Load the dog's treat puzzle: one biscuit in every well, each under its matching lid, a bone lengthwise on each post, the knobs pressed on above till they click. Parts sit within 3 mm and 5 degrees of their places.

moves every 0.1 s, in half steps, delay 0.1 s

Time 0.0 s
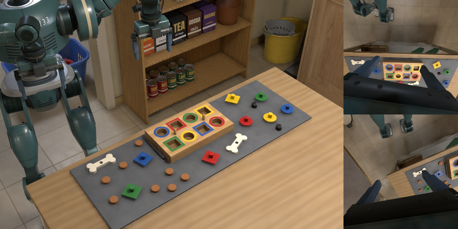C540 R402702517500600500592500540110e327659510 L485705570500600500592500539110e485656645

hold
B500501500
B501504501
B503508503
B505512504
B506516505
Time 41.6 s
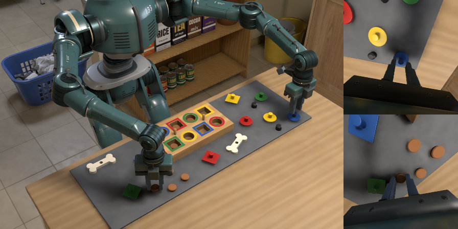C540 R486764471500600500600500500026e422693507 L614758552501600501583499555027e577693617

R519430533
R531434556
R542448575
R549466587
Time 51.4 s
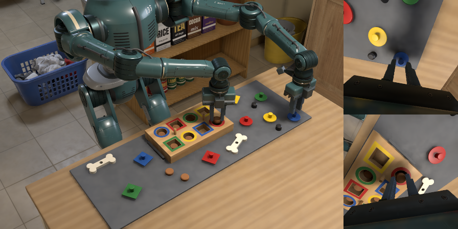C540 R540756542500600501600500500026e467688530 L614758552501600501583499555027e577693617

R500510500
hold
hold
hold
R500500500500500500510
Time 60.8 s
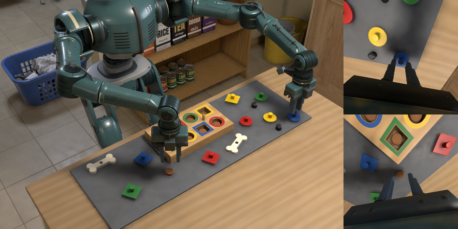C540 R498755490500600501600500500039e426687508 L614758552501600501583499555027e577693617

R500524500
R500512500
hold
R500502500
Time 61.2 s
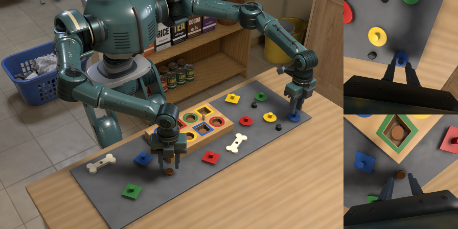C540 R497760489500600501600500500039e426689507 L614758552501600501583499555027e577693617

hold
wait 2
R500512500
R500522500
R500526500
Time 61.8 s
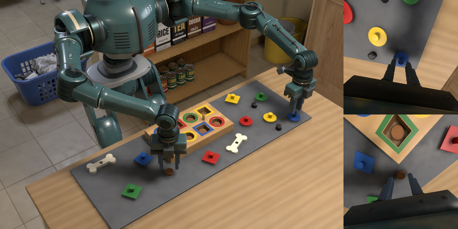C540 R497761489500600501600500500039e426690507 L614758552501600501583499555027e577693617

R502520499
hold
R501504502
hold
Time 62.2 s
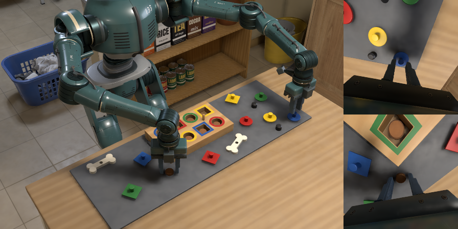C540 R498765489500600501600500500039e426692507 L614758552501600501583499555027e577693617

hold
hold
R500500500500500500485
hold
hold
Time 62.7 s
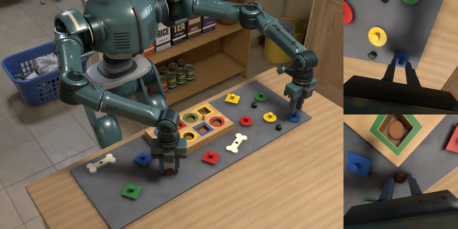C540 R498765489500600501600500500031e426692507 L614758552501600501583499555027e577693617

hold
R500486500500500500496
R500462500
R501432502
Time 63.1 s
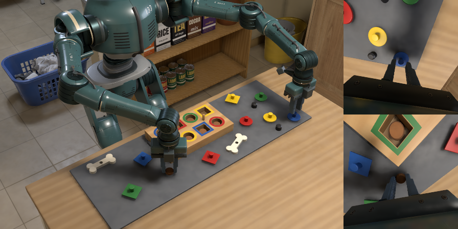C540 R498763489500600501600500500026e426692507 L614758552501600501583499555027e577693617

R504408507
R514406524
R526420550e512452509
R537446573
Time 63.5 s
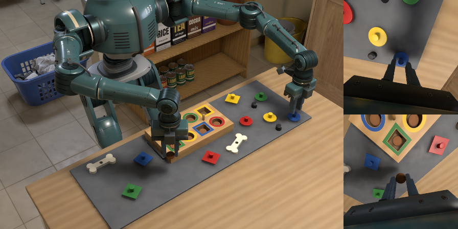C540 R499746492500600500600500500026e425684508 L614758552501600501583499555027e577693617

R544470590
R549488599
R551496602
R551500602
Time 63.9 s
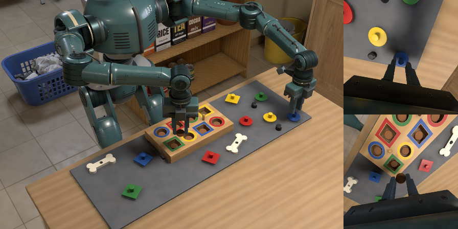C540 R508740511500600500600500500026e431678510 L614758552501600501583499555027e577694617

R551500602
R551500602
R551500602e562492532
R550504601e564492537
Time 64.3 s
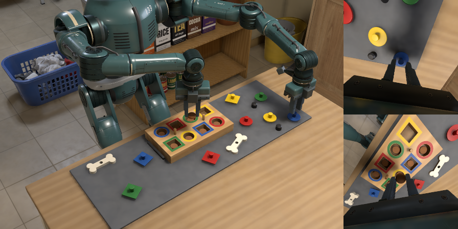C540 R518740532500600500600500500026e443677515 L614758552501600501583499555027e577694617

R549510599e565496542
R544524590
R536542572
R524552546
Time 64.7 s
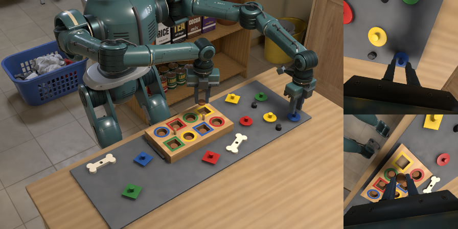C540 R528743552500600500600500500026e457676523 L614758552501600501583499555027e577694617

R511548524
R504536507
R500526500
R499516498
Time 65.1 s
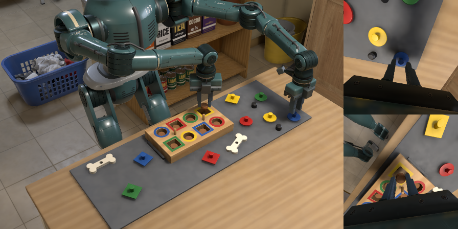C540 R530752557500600501600500500026e462682527 L614758552501600501583499555027e577693617

hold
hold
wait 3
R500508500 L500514500
R500516500 L500528500500502500500
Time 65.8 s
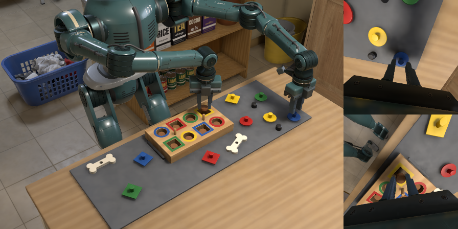C540 R530754557500600501600500500026e462683526 L614758552501600501583499555027e577693617

R500520500 L500532500
R500516500 L502524499
R500510500
L500504500
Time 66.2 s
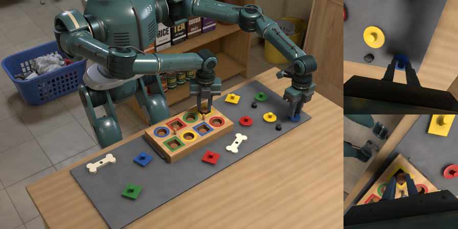C540 R530757557500600501600500500026e462684526 L614763552501600501584499555027e576696616

hold
hold
hold
R500500500500500500510 L500500500500500500486
R500500500500500500508
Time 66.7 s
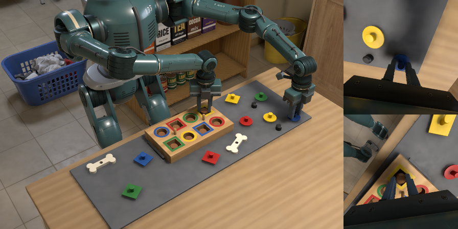C540 R530758557500600501600500500027e462685526 L614764552501600501584499555027e576697616

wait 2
L500500500500500500495
hold
R499488498 L497486499500500500492
R496464497 L495460498
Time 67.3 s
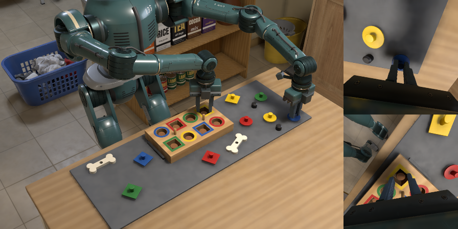C540 R530758557500600501600500500034e462685526 L614764552501600501584499555015e576697616

R485446481500498500493 L479434496
R469440458500496500500 L455420493e508450523
R454448434500494500500 L429424487
R444460421500492500500 L409440485
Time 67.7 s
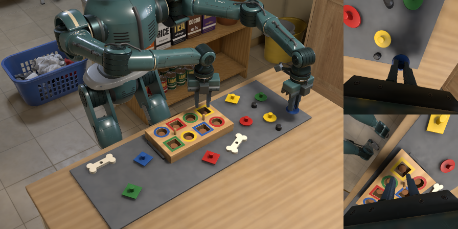C540 R528750554500600501600500501029e458680523 L611755551501600500584499555015e578690619

R438476413501488502500 L395460481
R437486412501486502500 L390474479
R436494410500486500500 L387484479e495484491
R436498410500486500500 L387492479e492486486
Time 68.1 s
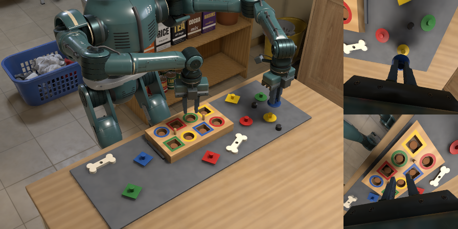C540 R515742535500600501600500509027e442677514 L589743547502600500584499555015e578684622

R433500409500484500500 L387498479e489490476
R434500411500484500500 L387500479e486494467
R436500410498484501500 L387500479e483494461
R436500410498484501500 L387500479e479492459
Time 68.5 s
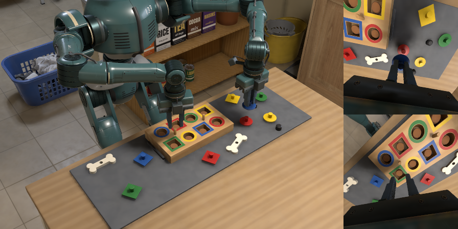C540 R501742516501600501598499520027e426678509 L566742543502600500584499555015e576682617

R436502410498484501500 L387502479e474490453
R436502410500484500500 L387500479
R436504410500486500500 L387500478
R436506410500486500500e458506498 L389500478
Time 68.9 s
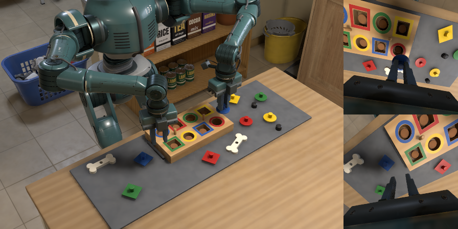C540 R488742497500600501595499531027e413680507 L542742538501600500584499555015e571680608

R437512412498488501500 L389500478
R438518413498490501500 L389500478
R442534420500492500500 L387504479e441498439
R451546433 L389508478e438500443
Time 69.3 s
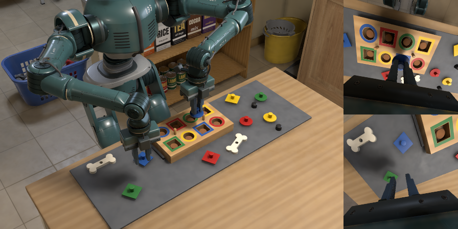C540 R475744479500600501592500539027e405683507 L519742533501600500584499555015e561680595

R468550456498498501500 L394512479e436502447
R486544478498498501500 L402518481e437508453
R497534495 L423524486e447512463
R500524500 L454530491e469518478
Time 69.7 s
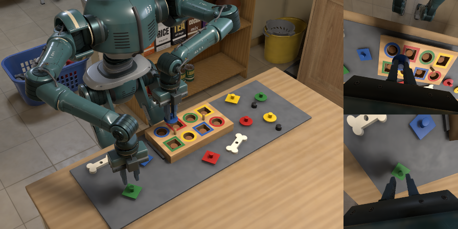C540 R468754468500600501591500542027e403688506 L496744529501600500584499555015e548680584

R500514500 L482530496e488514491
L496526500
R500502500 L500516500
hold
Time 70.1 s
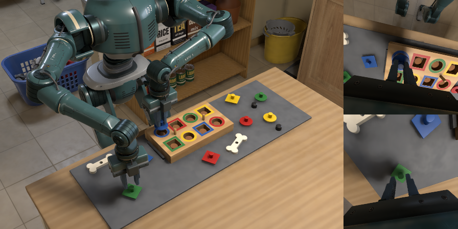C540 R468757468500600501591500542027e404689506 L490750528501600499584500555015e543683580

hold
hold
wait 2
R500514500 L501506497
R502528499 L503512496
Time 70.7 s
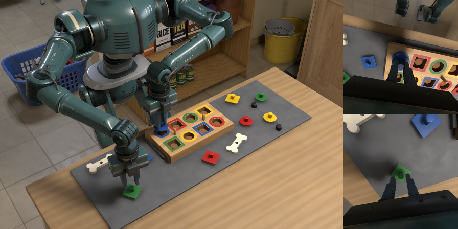C540 R468757468500600500591500542027e404689506 L490751528501600499584500555015e543684580

R502532499 L501520497
R500522500 L499524498
R498512501 L500520500
L500514500
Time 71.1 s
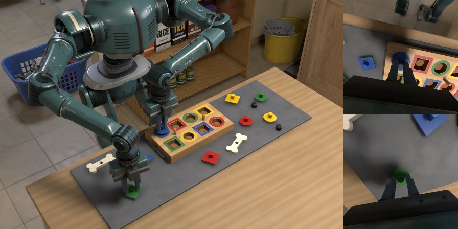C540 R468763468500600501591500542027e404692506 L490755527501600499584500555015e543686580

L500508500
hold
hold
R500500500500500500485 L500500500500500500510
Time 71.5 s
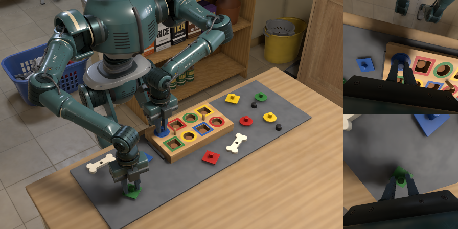C540 R468763468500600500591500542027e404692506 L490757527501600499584500555015e543687580

L500500500500500500507
hold
hold
R501496502500500500492 L500496500
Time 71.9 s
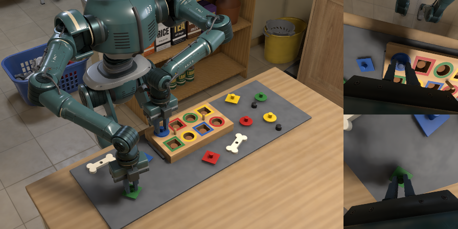C540 R468763468500600500591500542016e404692506 L490757527501600499584500555025e543687580

R505474504500504500500 L500474500
R510448510500508500500 L502452503500500500510
R525432532500514500500 L518446515500500500505
R540430555500520500500 L539454529
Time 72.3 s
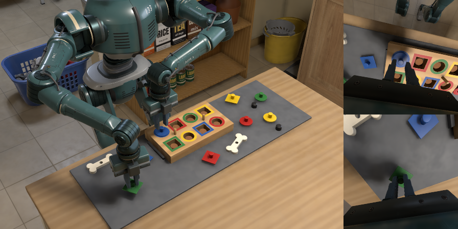C540 R469756470500600500592500538015e404690506 L491750528501600499584500555029e543685580

R555442574500528500500e520462503 L563472547e563474547
R563458584501534502500 L583488561e576482563
R568476588501536502500 L592498570e584492577
R569486590502536499500 L593500572e578496582
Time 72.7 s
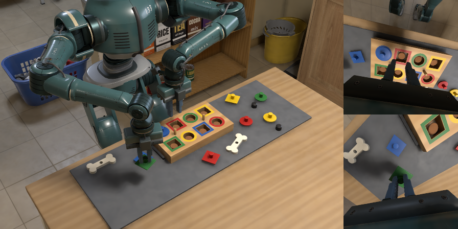C540 R481745486500600500598500518015e407682507 L505745538501600499584500555027e555680589

R570494592502534499500 L592502570e572498588
R567500591500532500500 L592502570e566502594
R564504586500526500500 L592500570e556500595
R555510574500520500500 L592500570
